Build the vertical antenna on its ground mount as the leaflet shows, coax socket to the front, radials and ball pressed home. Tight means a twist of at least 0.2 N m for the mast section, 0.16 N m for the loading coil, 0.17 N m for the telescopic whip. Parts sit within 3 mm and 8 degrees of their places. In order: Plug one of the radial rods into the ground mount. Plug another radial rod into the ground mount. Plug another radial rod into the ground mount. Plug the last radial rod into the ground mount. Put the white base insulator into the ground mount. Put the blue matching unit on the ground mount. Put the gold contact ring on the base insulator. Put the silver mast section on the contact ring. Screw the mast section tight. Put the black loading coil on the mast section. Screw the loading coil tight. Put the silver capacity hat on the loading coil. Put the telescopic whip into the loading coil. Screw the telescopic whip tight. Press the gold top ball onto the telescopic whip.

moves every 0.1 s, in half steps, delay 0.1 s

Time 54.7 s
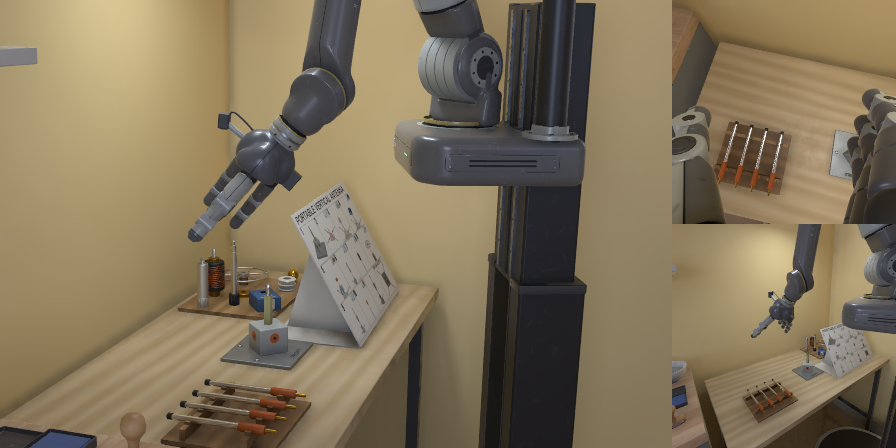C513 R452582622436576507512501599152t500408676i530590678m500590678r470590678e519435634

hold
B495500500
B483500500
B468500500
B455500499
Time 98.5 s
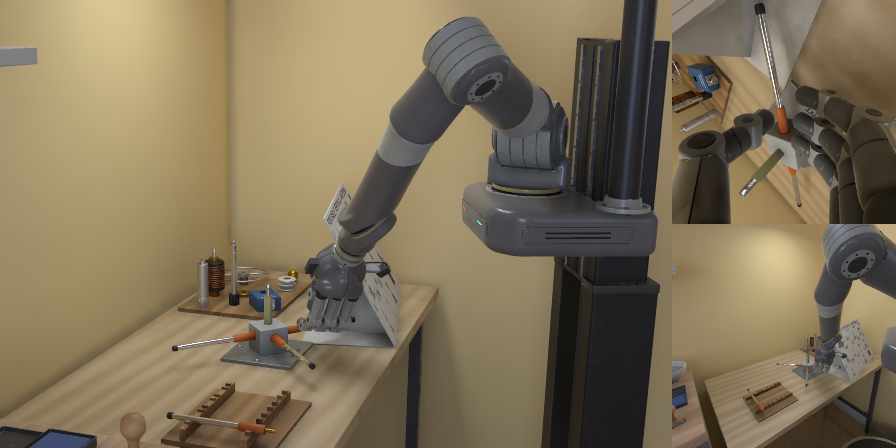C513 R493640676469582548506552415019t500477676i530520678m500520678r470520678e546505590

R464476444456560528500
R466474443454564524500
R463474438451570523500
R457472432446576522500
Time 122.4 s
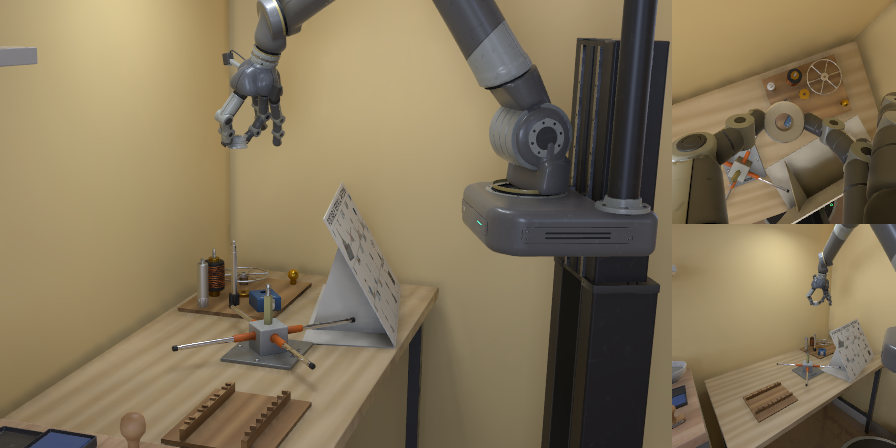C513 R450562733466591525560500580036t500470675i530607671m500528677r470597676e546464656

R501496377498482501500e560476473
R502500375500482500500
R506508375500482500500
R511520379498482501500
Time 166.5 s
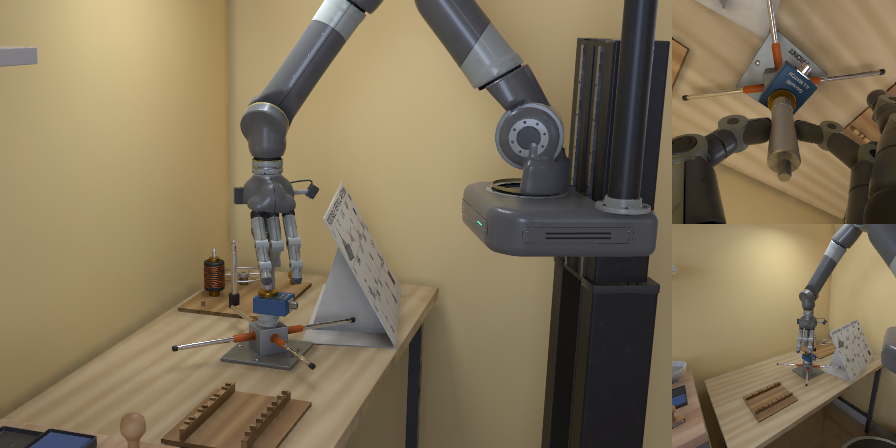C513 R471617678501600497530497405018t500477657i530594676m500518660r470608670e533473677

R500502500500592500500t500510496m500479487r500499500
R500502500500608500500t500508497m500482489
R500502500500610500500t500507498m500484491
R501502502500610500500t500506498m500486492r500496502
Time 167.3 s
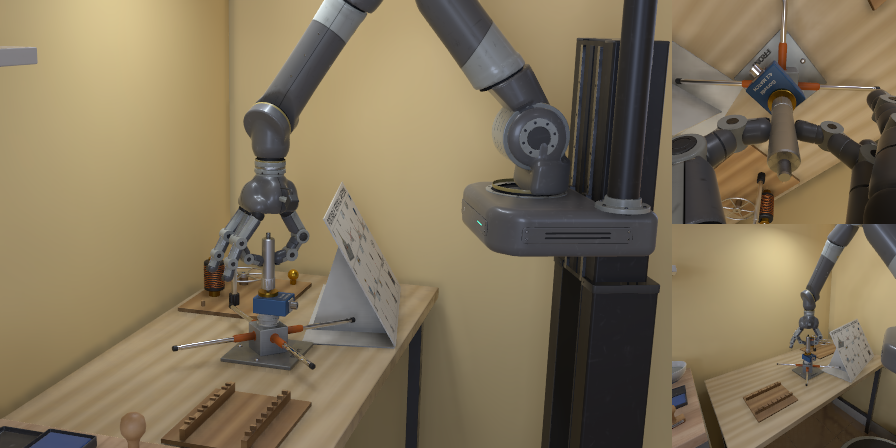C513 R470617678498600498407497463019t500477657i530594676m500519660r470601673e533472663

R503502501500610500500t500504499
R502502499500608500500m500488494
R504502498500610500500r500497501
R504502498500610500500r500498501
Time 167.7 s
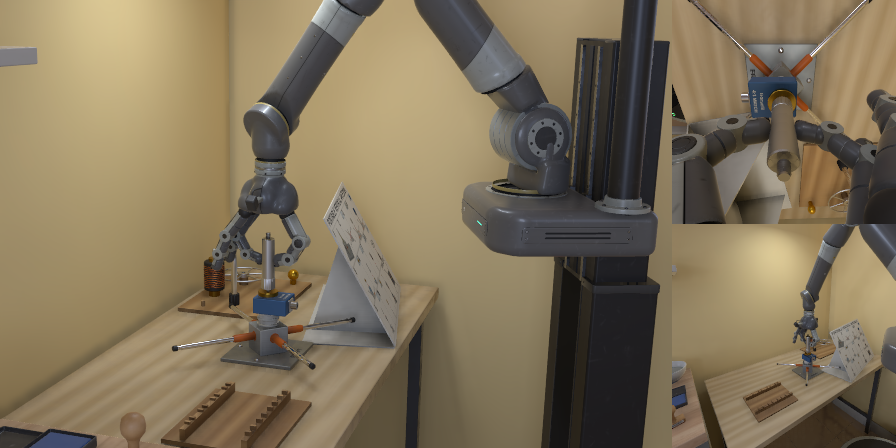C513 R470617679498600500410498544019t500476657i530594676m500519660r470596675e532474653

R504502498503608501500
R503502496503608501500e491524437
R503502496500608500500
R503502496500608500500
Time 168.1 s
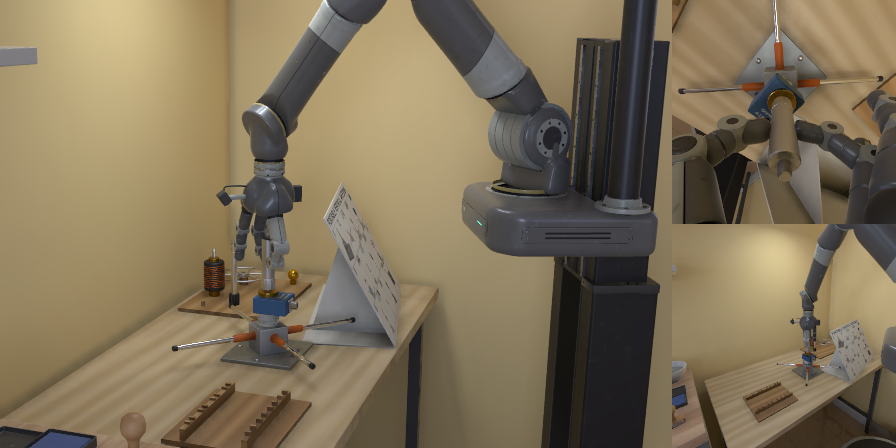C513 R471617679499600503473497596019t500476657i530594676m500519660r470595676e530477641

R503502496501610502500
R503502496501608502500
R503502496500608500500
R501502497500608500500
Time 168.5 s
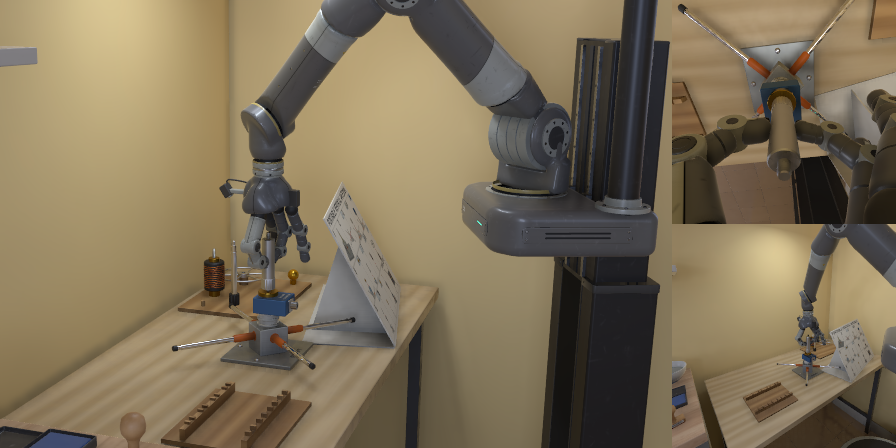C513 R471617679501600502553498585019t500476657i530594676m500519660r470595676e528484630

R501502497502608499500
R501502497502610499500e486556444
R501502497500610500500
R499502498500608500500
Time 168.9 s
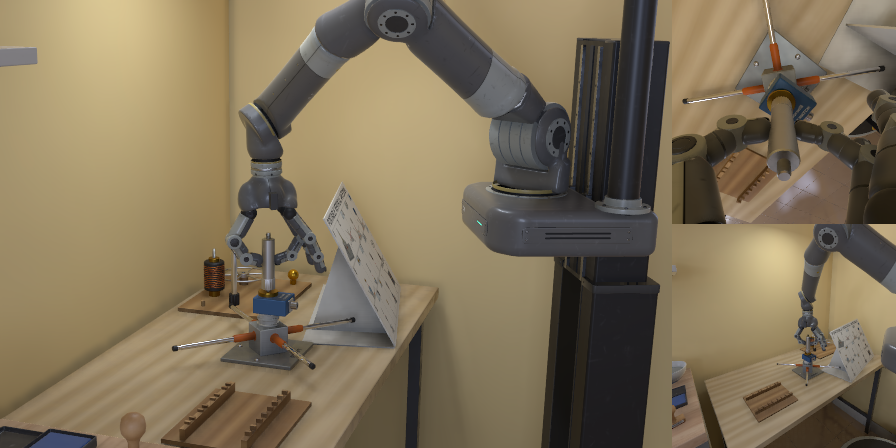C513 R471617678503600501599497517019t500476658i530594676m500519660r470595676e526494618

R499502498500608500500
R499502498500608500500
R500502500500608500500
R500502500500608500500
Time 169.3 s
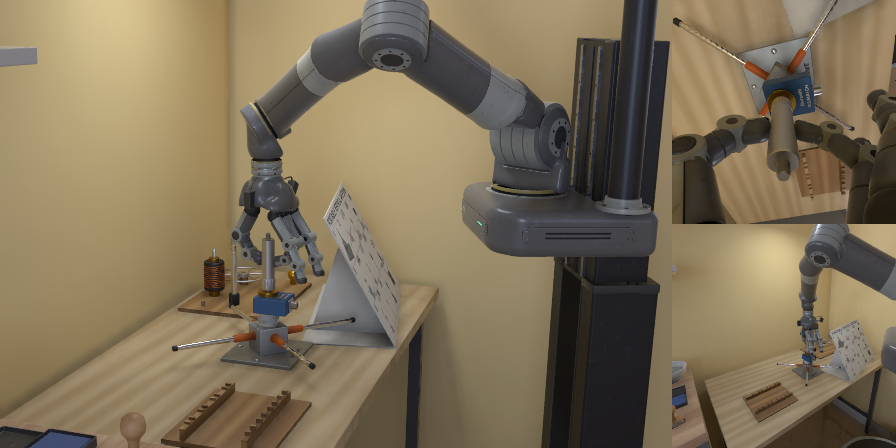C513 R471618678502600498578497438019t500476658i530594676m500518660r470595676e524505609

R500502500500600500500
R500502500500560500500
R501502502500520500500
hold
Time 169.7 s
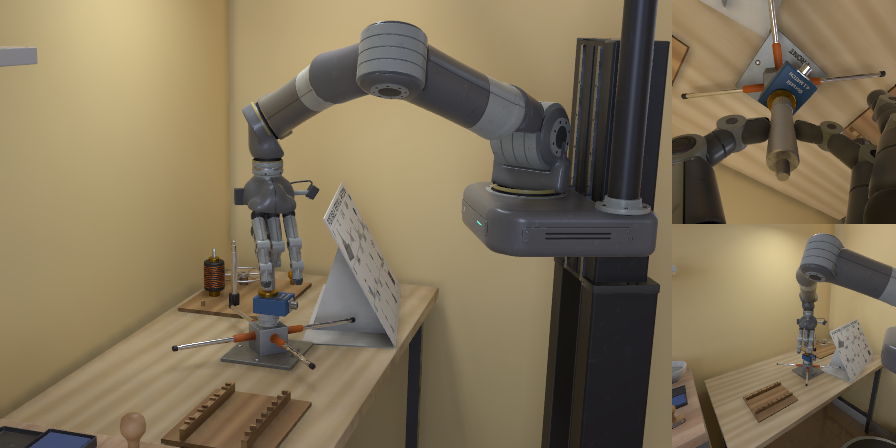C513 R471618678501600498531498405019t500476658i530594676m500518660r470595676e523516603

hold
R501502502499502498500t500502499m500494497
R501502502499494498500t500501500m500499500
R503502501500454500500t500498500m500501500
R503502501499412503500t500497500m500502500
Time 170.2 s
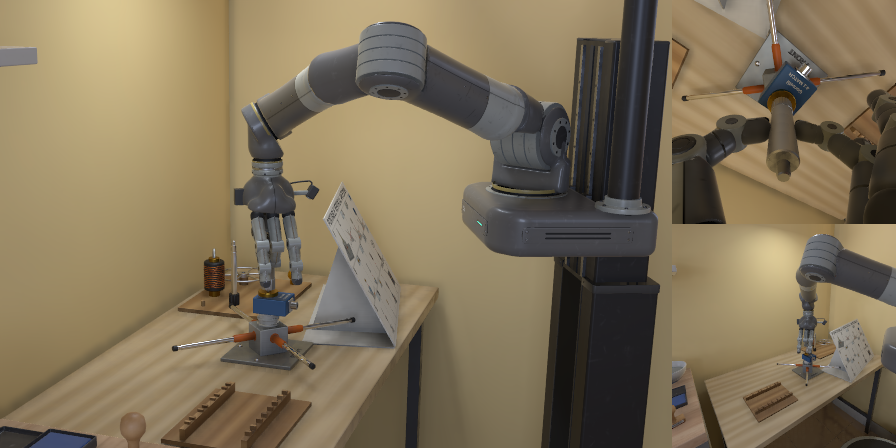C513 R471618678501600498532497405020t500476658i530594676m500519660r470595676e522516603

R500502500499394503500t500496500m500503500
R500500500500392504500
R500498500502392504500m500502500
R501498502501394502500t500501500i500510495m500503500r500510495
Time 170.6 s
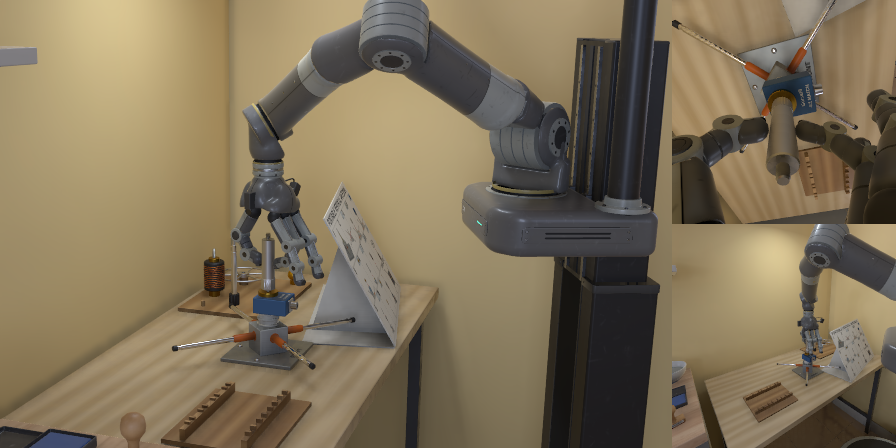C513 R471618678500600498593499463027t500472658i530594676m500522660r470595676e525501612

R500498500501394502500t500501500i500519489r500517491
R500500500501394502500i500520489r500520488
R501498502500394500500i500519487r500516489
R498498501500394500500i500513491r500514489
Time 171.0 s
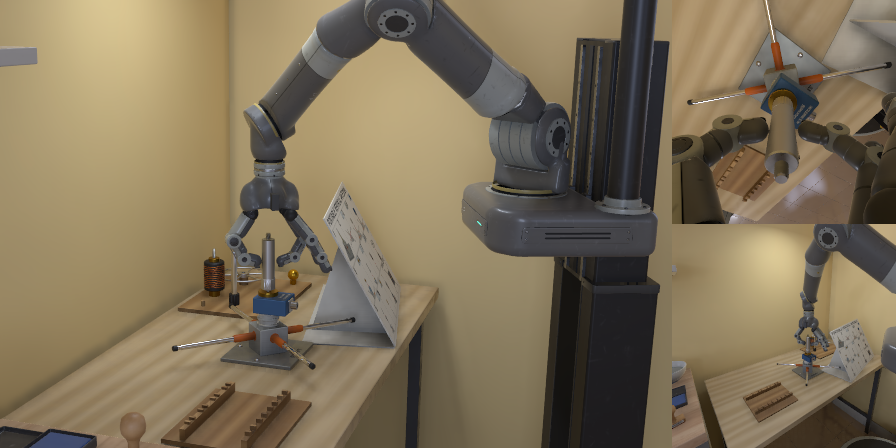C513 R471618678500600499590500543029t500473657i530613666m500525660r470612667e526490623

R498500501500394500500i500509493r500510492
R500500500500394500500r500507495
R500498500500394500500i500502498
R500498500500394500500r500501499
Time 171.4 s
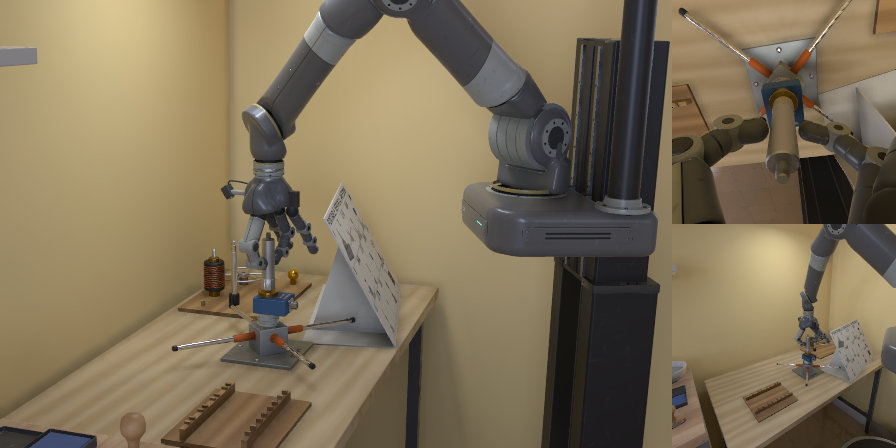C513 R471618679500600500538500593029t500473657i530624658m500525660r470623658e527484631

R500500500500394500500i500502498e505478545
R498500501500394500500
R500500500500396500500i500504496
R500500500499396498500
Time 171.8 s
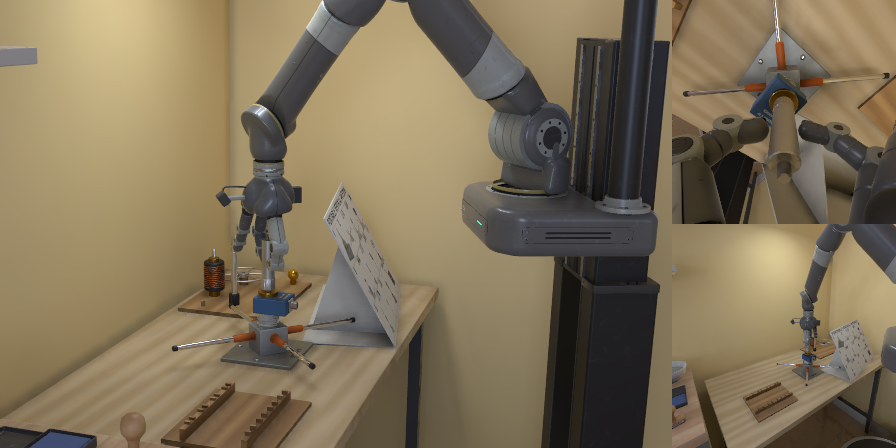C513 R471618679500600500448500585029t500473657i530622659m500525660r470624657e529477645

R500500500499394498500
R497498499500394500500i500504496
R500498500500394500500
R502500499499394498500
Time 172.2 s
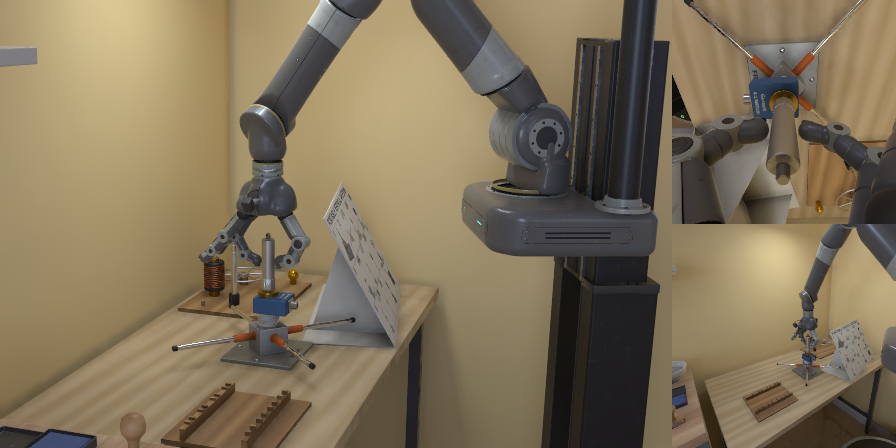C513 R471618678500600500404500529029t500473657i530622660m500525660r470624657e530475652

R502502499499394498500e504496534
R500500500498396501500
R501498497500396500500
R500500500500394500500t500504500i500503497m500496500
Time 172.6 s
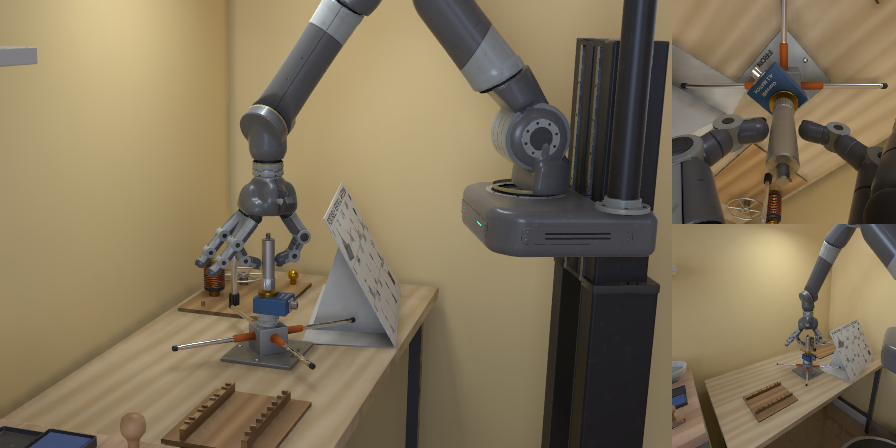C513 R471618678500600500414500449029t500473657i530622660m500525660r470624657e532473661

R500500500499394498500t500508500m500493500
R501500502500410500500t500502500i500502498m500497499r500499501
R500500500500486500500t500502499i500499501m500496498r500495505
R499500498500568500500t500503497i500495504m500493495r500493506
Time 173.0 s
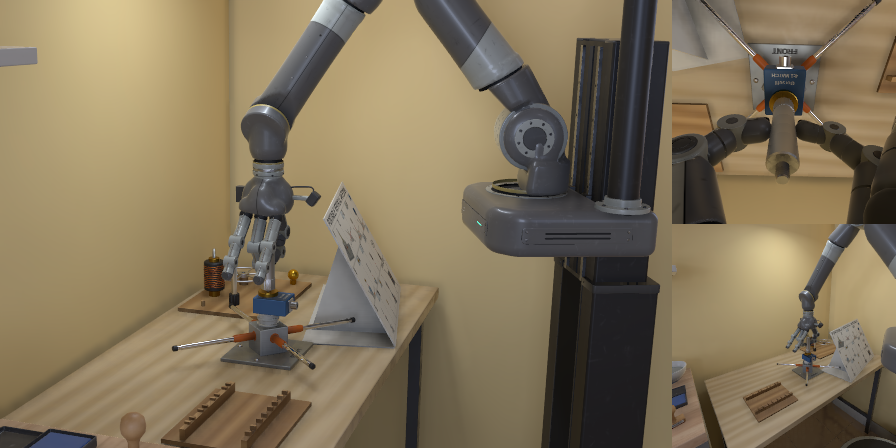C513 R471618678500600500476500403022t500476658i530621660m500521660r470624657e533472669

R499500498500602500500i500493506m500493496r500493506
R500500500500608500500t500506498i500492506m500492497r500492506e493504456
R500500500500608500500i500492506r500492506
R500498500500608500500i500493505r500492506
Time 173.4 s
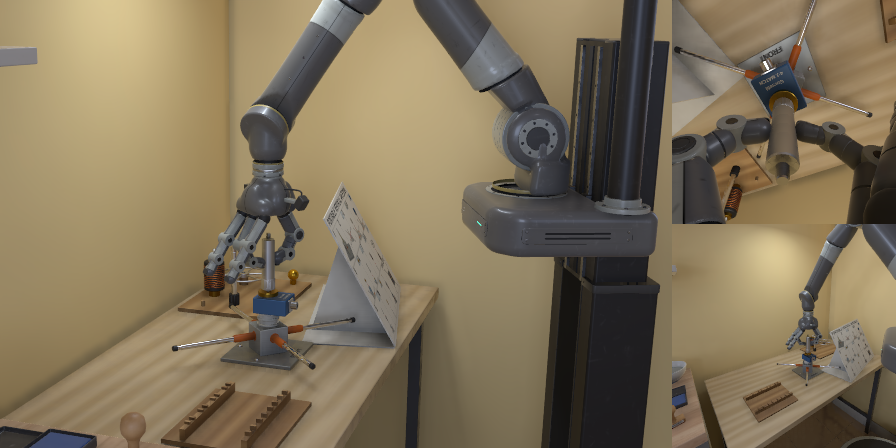C513 R471618678500600500421500438020t500476657i530614666m500520658r470617664e532473662

R500500500500608500500t500506498r500492505
R500500500500606500500i500498501m500492497r500492505
R500500500500606500500r500493504
R501500502500606500500i500499501r500493504
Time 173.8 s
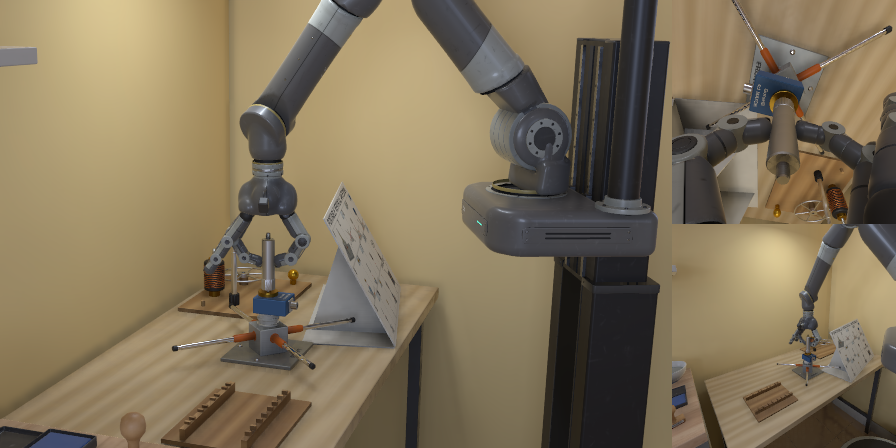C513 R471618678500600500402500517020t500477657i530608670m500520659r470607670e530475654

R501500502502606499500i500496502r500494503e494514449
R503500501502606499500
R503500501501606502500i500498501m500491497r500496502
R503500501501606502500i500497502r500496502
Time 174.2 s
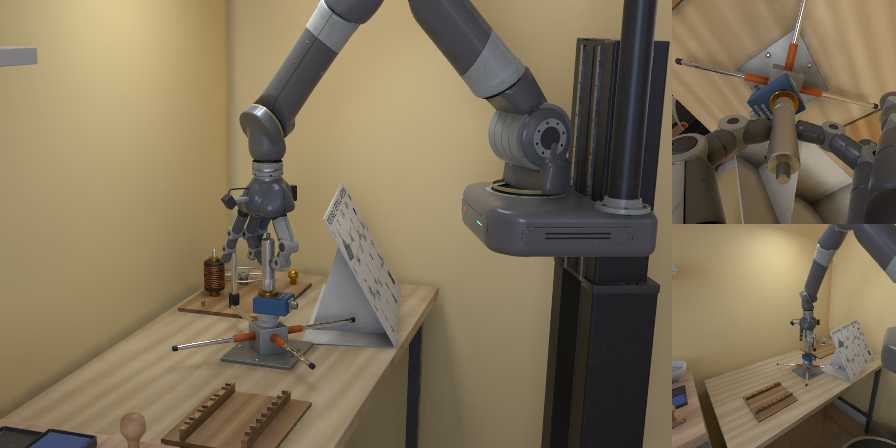C513 R471618678501600500447501585020t500477657i530604672m500520659r470600674e529478644

R503500501500606500500i500496502
R503500501500606500500i500497502
R503500501500606500500e492532443
R504500500500606500500t500506497i500499500r500499500
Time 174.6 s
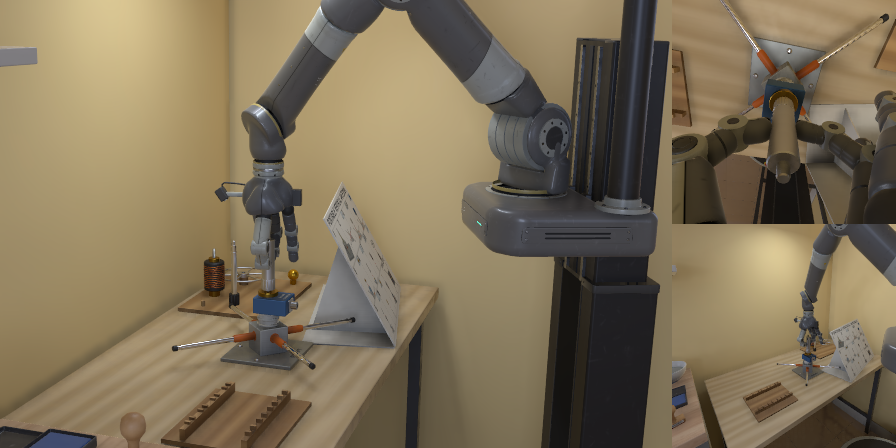C513 R471618679500600500527500596019t500477658i530601674m500520660r470596676e528482633

R504500498500606500500i500500499
R504502498500606500500
R504502498500606500500i500497501r500499500
R504500498500606500500i500495502
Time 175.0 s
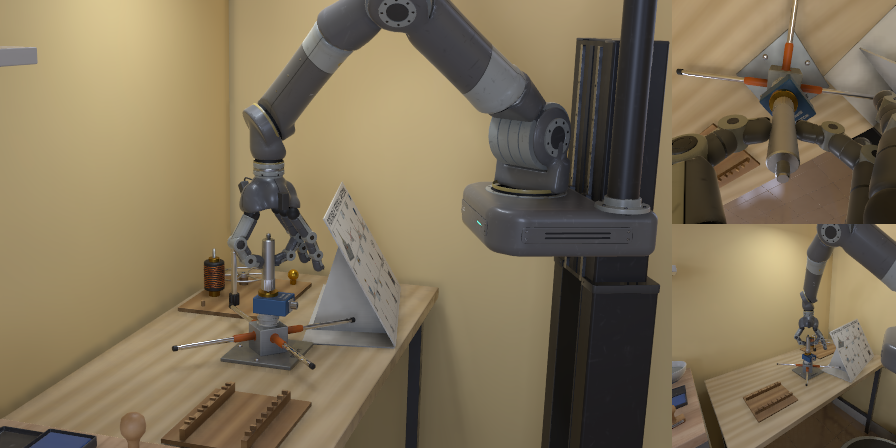C513 R471618679500600500593500535019t500477658i530601674m500520660r470595676e526494618

R503500496502606499500
R503502496502606499500
R503502496500606500500
R501500497500606500500
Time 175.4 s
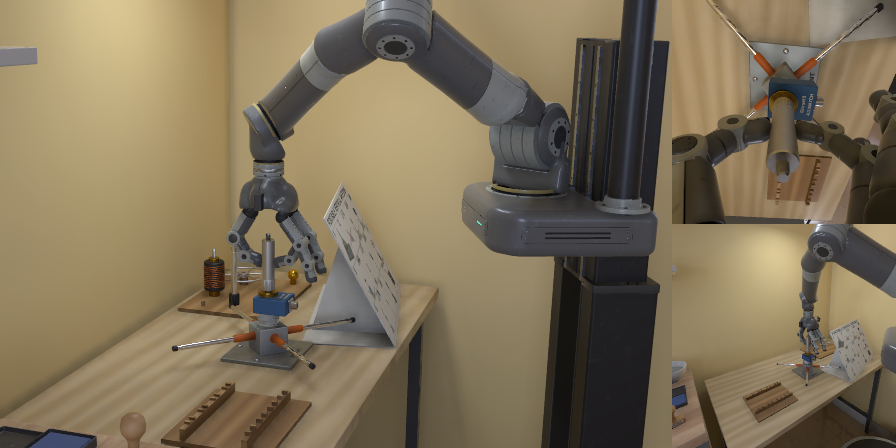C513 R471618678500600500593500464019t500477658i530596675m500519660r470594676e525503610

R501502497500606500500
R501502497500598500500
R501500497500560500500
R501500497500520500500
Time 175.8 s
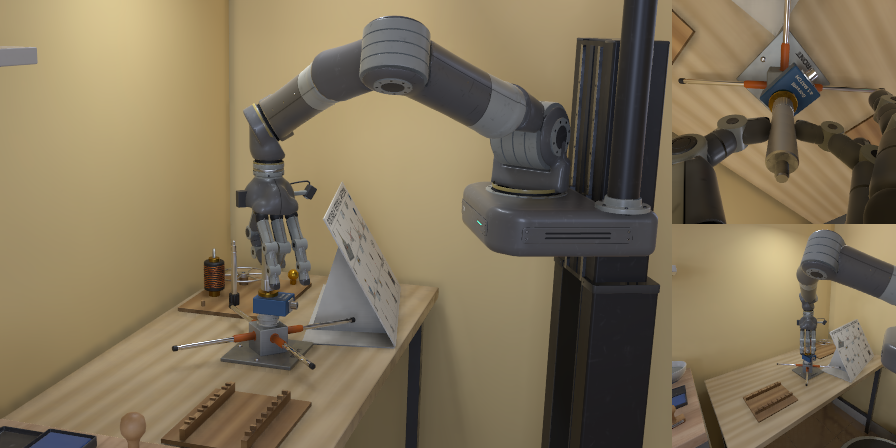C513 R471618678500600500539500408019t500476658i530596676m500519660r470594676e524516602

hold
hold
R502500499t500505497i500499501m500494497e500508496
R502500499500492500500t500502499i500499500m500498499e501514493
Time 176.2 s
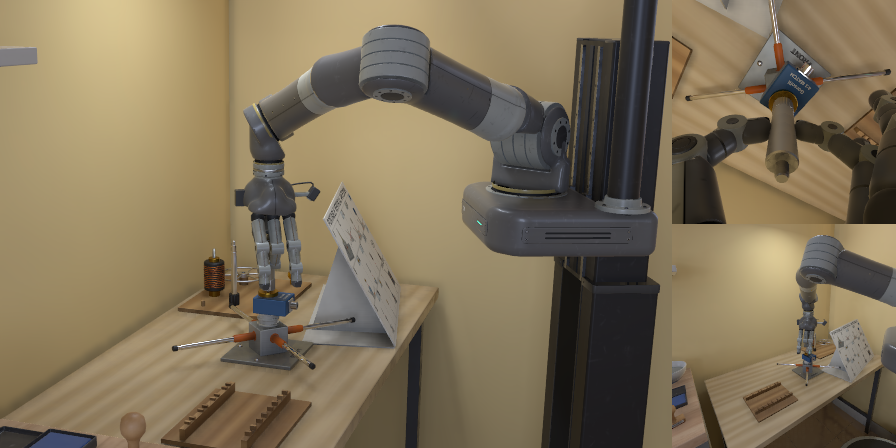C513 R471618678500600500530500405019t500476658i530596676m500519660r470594676e523518601

R502500499502452499500t500499500i500500499m500501500
R502500499502410499500t500498500i500501500m500502500
R503502501499392498500t500497500i500501500m500503500
R503502501499390498500t500497500m500504500
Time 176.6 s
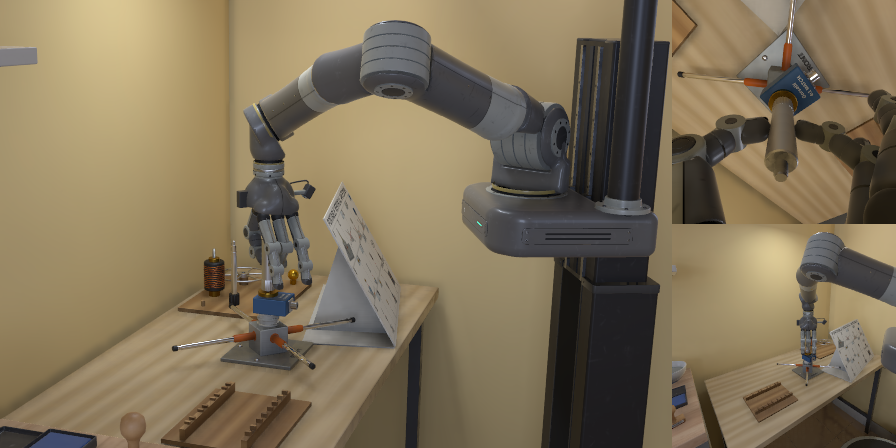C513 R471618678500600500560501420023t500475658i530595675m500520660r470594676e524514602

R501500502500392500500t500497500m500503500
R501498502500392500500
R501498502500392500500t500500499i500512494m500501500r500513494
R498500501500394500500t500501500i500519489m500501500r500517491
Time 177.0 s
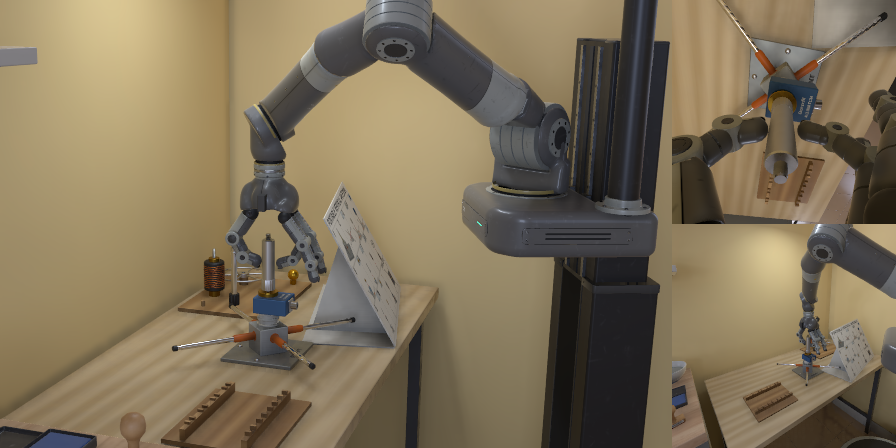C513 R471618678500600500600500493029t500472658i530596676m500524660r470594676e525500612

R500500500500394500500i500519488r500517490
R500498500500394500500i500516489r500516489
R499498503500394500500i500512491r500514490
R498498501500394500500r500511492e506466549
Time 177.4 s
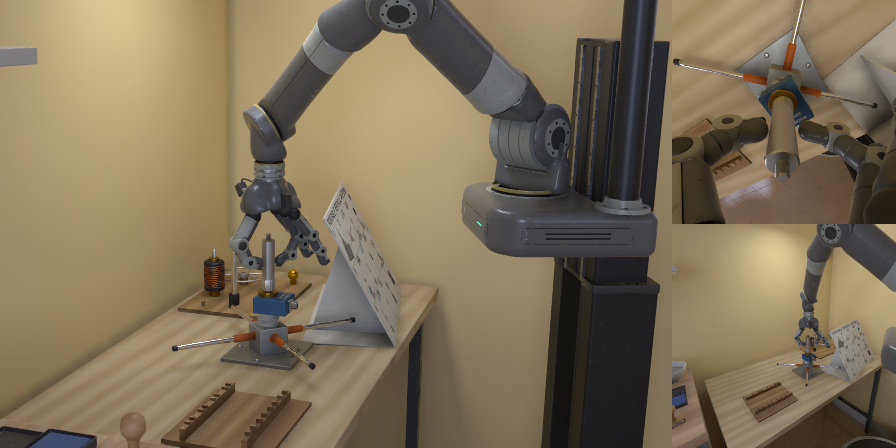C513 R471618678500600500572500569029t500472658i530616664m500525660r470613666e527489623

R500500500499394498500i500504497r500506495
R500500500499394498500
R498498501498394501500r500501499
R500498500498396501500r500503497
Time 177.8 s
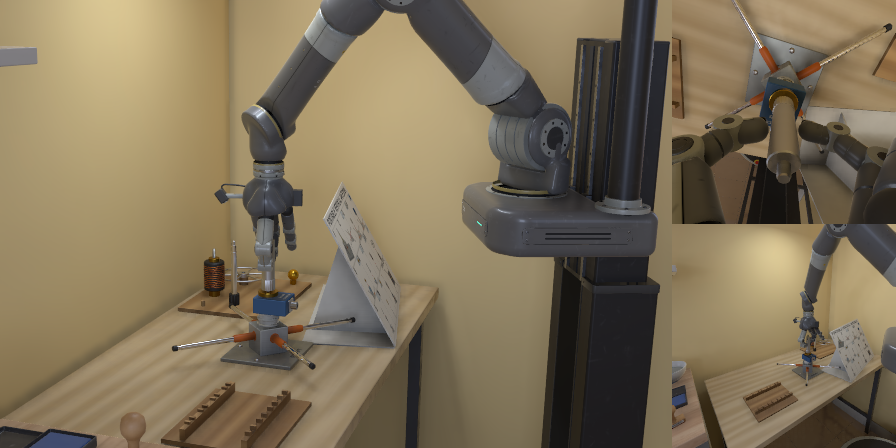C513 R471618679500600500487500599029t500473658i530624658m500525660r470622659e528480638

R501500497500396500500
R499500498500394500500
R500500500499394498500
R500498500500394500500e503488537
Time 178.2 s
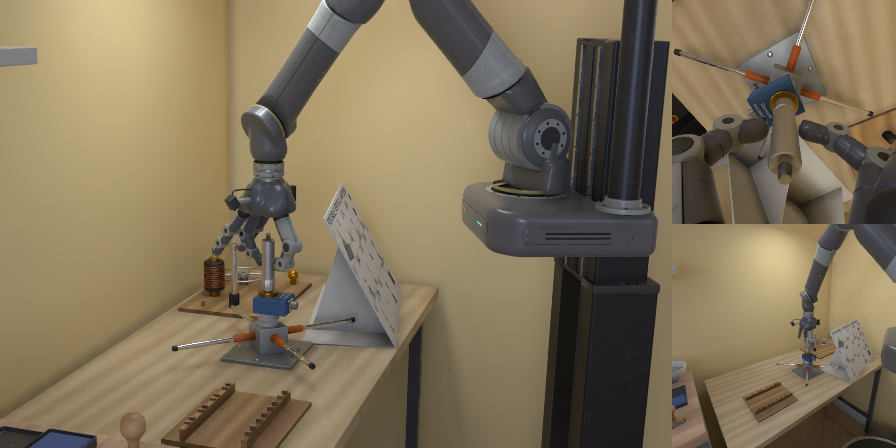C513 R471618678500600500424500565029t500473658i530624657m500525660r470622659e529477646

R500500500500394500500
R500500500500394500500
R500500500500394500500
R502500499500394500500
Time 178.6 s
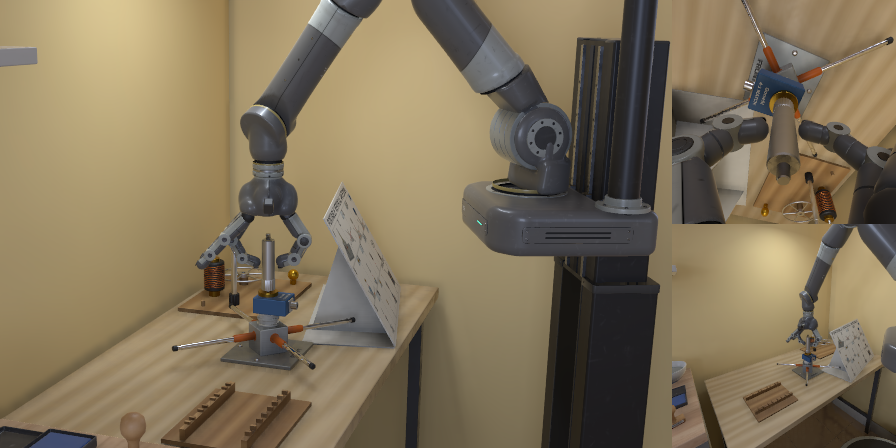C513 R471618678500600500403500477029t500473658i530624657m500525660r470622659e531474657

R500500500500396500500
R500500500499396498500t500504500m500496500r500502498
R500500500499394498500t500508500m500493500
R502500499500410500500t500502499i500499501m500497499
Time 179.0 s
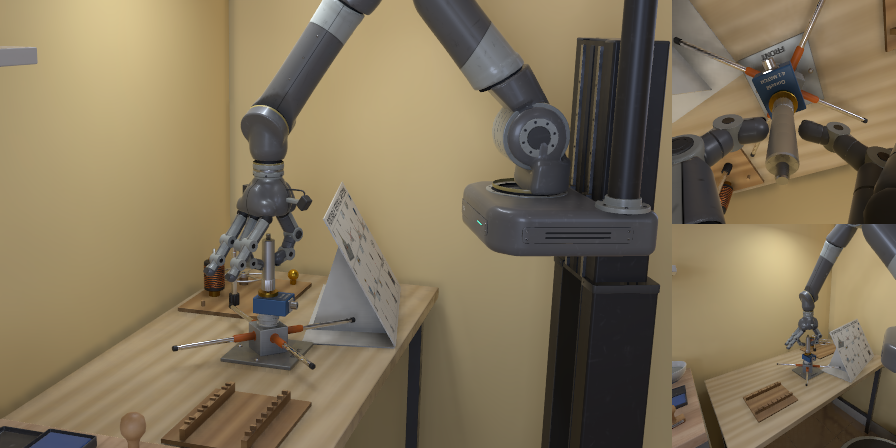C513 R471618678500600500442500418028t500473658i530624657m500524660r470622659e532473664

R500500500500486500500t500503498i500494505m500495497r500499501
R499500498500568500500t500504497i500493506m500492495r500495504e497502468
R499500498500604500500i500492506m500493496r500492506
R500498500500608500500t500506498i500492506m500492497r500491507
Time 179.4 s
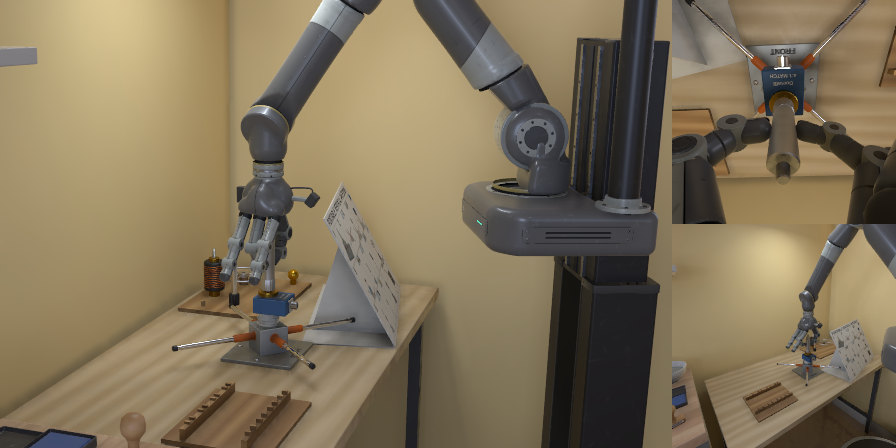C513 R471618678500600500453500412021t500476657i530620661m500520659r470620661e532473665

R500498500500608500500i500492506r500492506
R500500500500608500500i500492505r500492505
R500500500500608500500i500492505m500491497r500496503
R500500500502606499500i500492505r500497502
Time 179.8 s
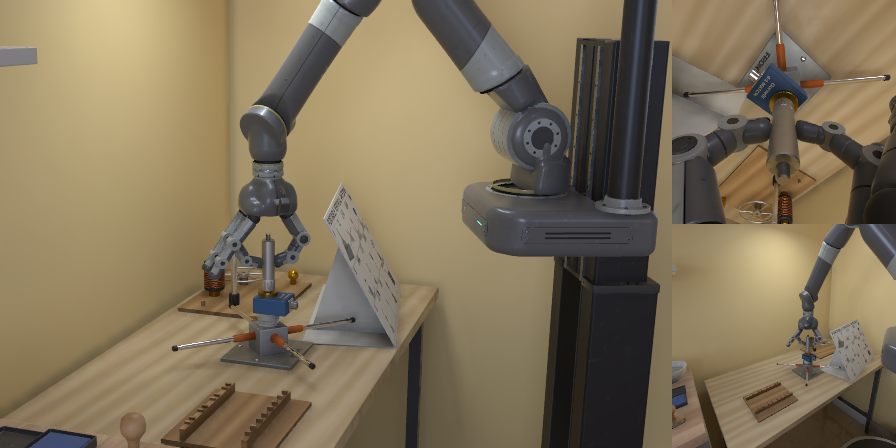C513 R471618678500600499401500487020t500477658i530609669m500520659r470608670e530474655

R501500502502606499500i500492505r500496502
R501500502501606502500t500506497i500492505r500499501e494514451
R503500501501606502500i500494503r500499500
R503500501500606500500r500498501
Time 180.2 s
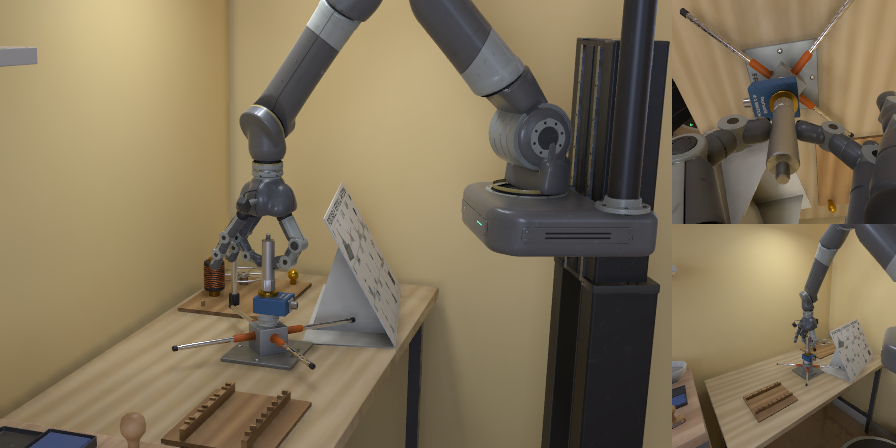C513 R471618678500600500423500564020t500477658i530600674m500520659r470606672e529477644

R503500501500606500500r500498501
R503500501500606500500i500497501r500496502
R503500501500606500500
R503500501500606500500
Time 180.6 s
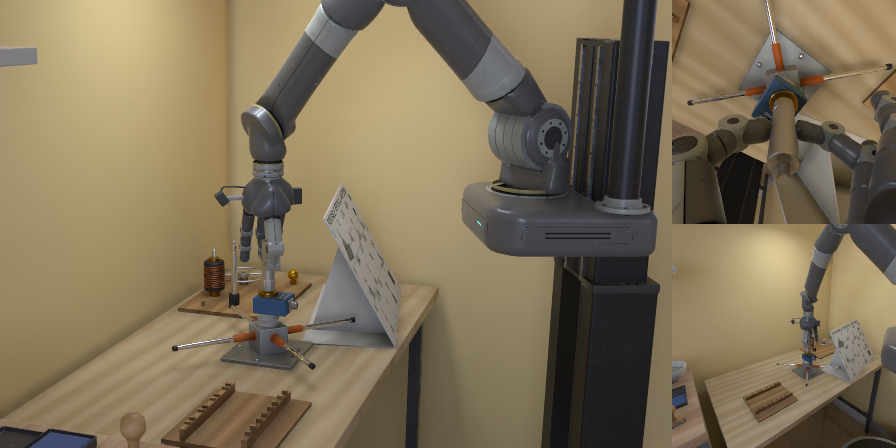C513 R471618679500600500496500600020t500477658i530597676m500520660r470603673e528482634

R504500500500606500500r500497501
R504500500500606500500e494538442
R504500498500606500500i500499500r500497501
R504500498500606500500r500496502
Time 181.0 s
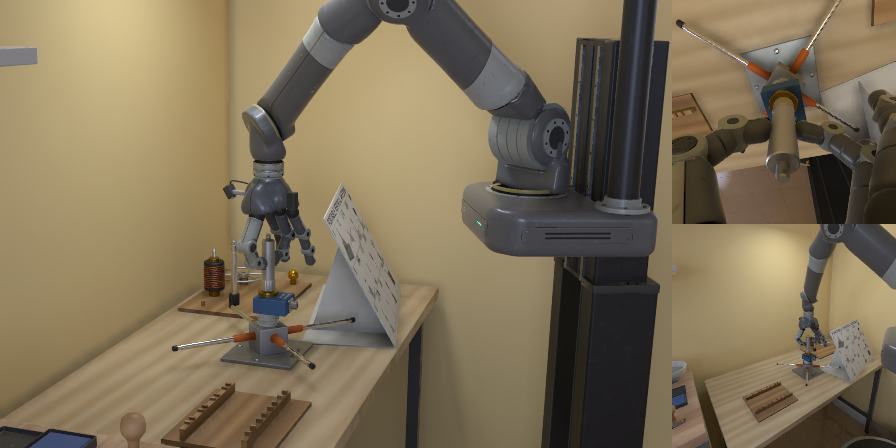C513 R471618679500600500563500577019t500477658i530595676m500520660r470599674e526488625

R504500498500606500500
R504500498500606500500
R503500496502606499500
R503500496502606499500
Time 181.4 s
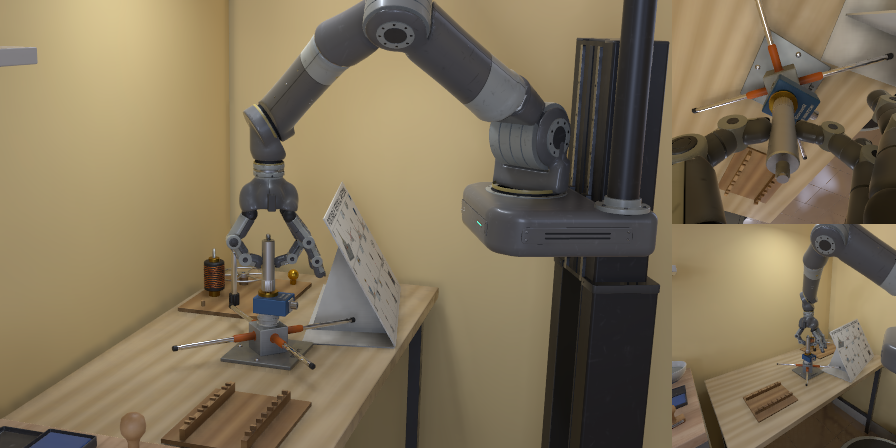C513 R471618679500600500600500505019t500477658i530594676m500519660r470596676e525499613

R503500496501606502500
R503500496500606500500
R501500497500606500500
R501500497500600500500
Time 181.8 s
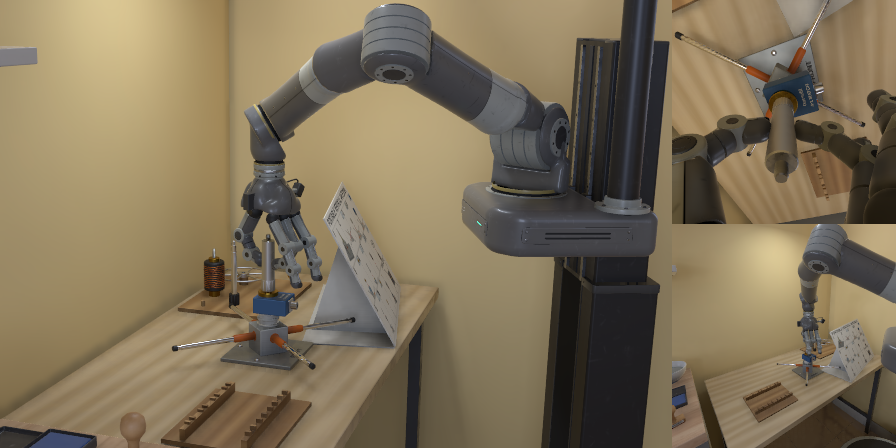C513 R471618678500600500571500430019t500476658i530594676m500519660r470595676e524512604

R501500497500560500500
R501500497500520500500
hold
R502500499
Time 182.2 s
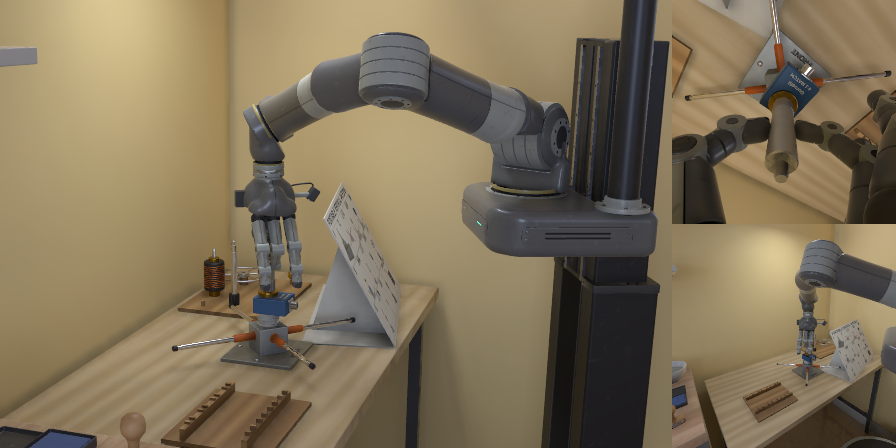C513 R471618678500600500530500405019t500476658i530594676m500519660r470595676e524520600

R500500500500500500500
hold
hold
hold
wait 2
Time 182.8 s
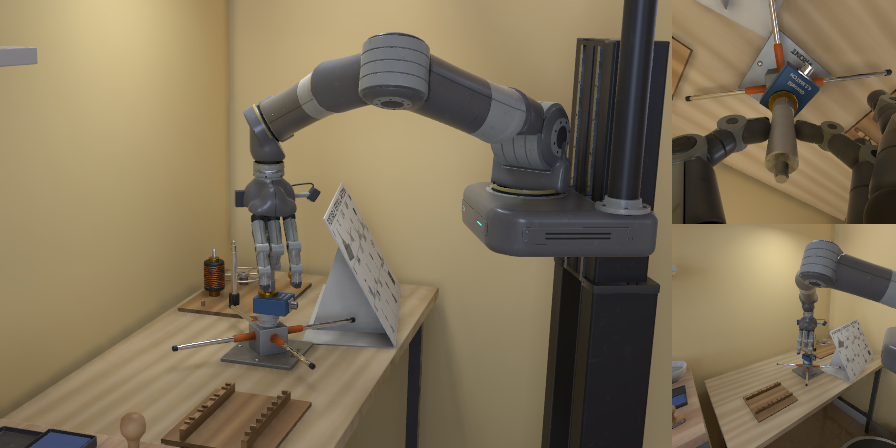C513 R471619678500600500530500405019t500476658i530594676m500519660r470595676e523520600

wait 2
Rm500493497r500499500
Rt500503499m500497499
R502500499500492500500t500499500m500499500r500501500
R502500499500452500500t500498500m500501500r500501500
R502500499500412500500t500497500m500503500
R501500502500394500500t500497500m500504500
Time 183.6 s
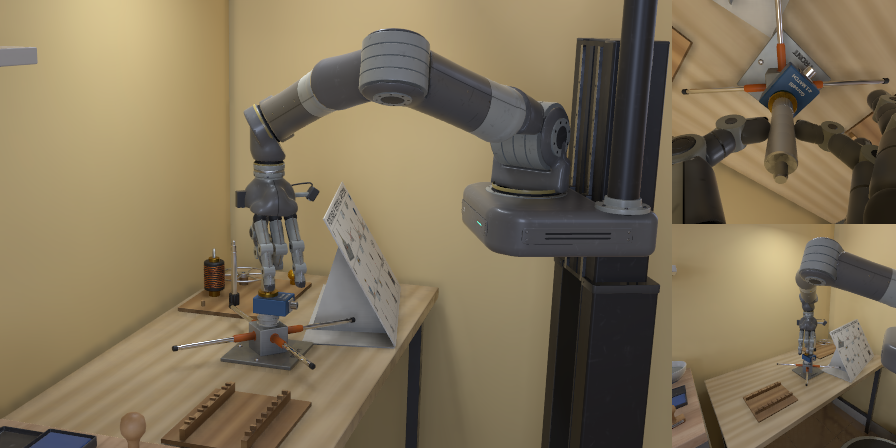C513 R471619678500600500545500411022t500475658i530594676m500520660r470596676e524517601

R501500502502392499500i500502499m500504500r500502499
R501498502500394500500t500498500
R500498500500394500500t500500499i500514493m500502500r500514492
R499498503500394500500t500501500i500520489r500520488
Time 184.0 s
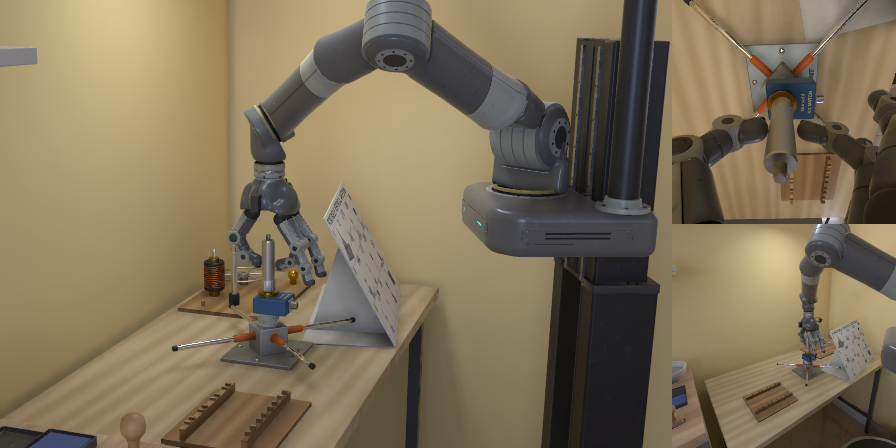C513 R471619678500600500596500472028t500472658i530595675m500524660r470597676e525504609

R500500500500394500500t500501500i500517490r500520487
R500500500500394500500i500515489r500515489
R501498502500394500500i500511491r500510492
R499498503500394500500i500509493
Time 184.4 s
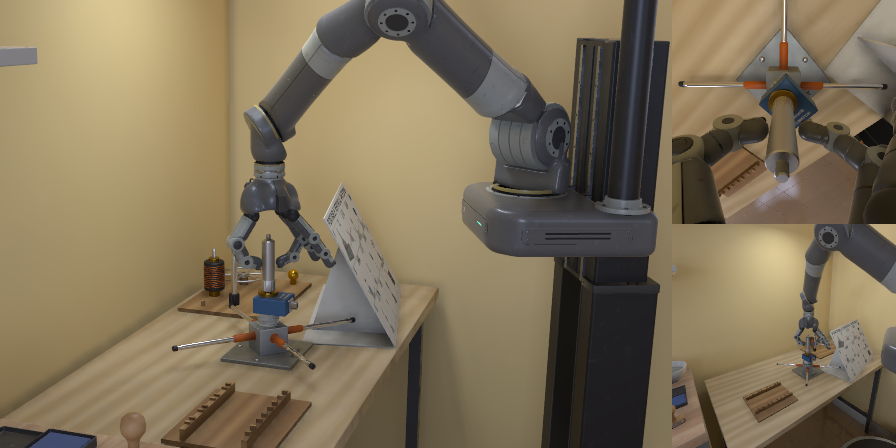C513 R471619678500600500579500561029t500473658i530617663m500525660r470619662e526489623

R498500501500394500500r500504497
R500500500500394500500i500503498
R500498500500394500500
R500498500500394500500
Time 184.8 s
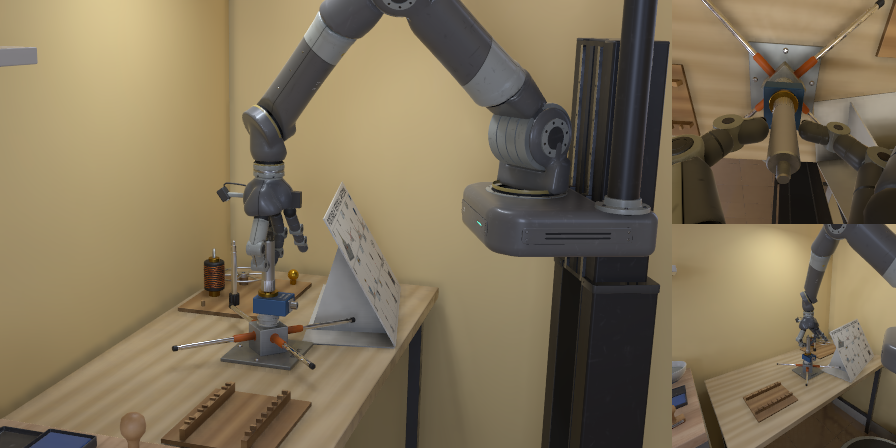C513 R471619679500600500518500598029t500473658i530624657m500525660r470624657e527483632

R498500501500394500500r500501499e505480543
R500500500499394498500
R499500498499394498500r500502498
R498498501500394500500
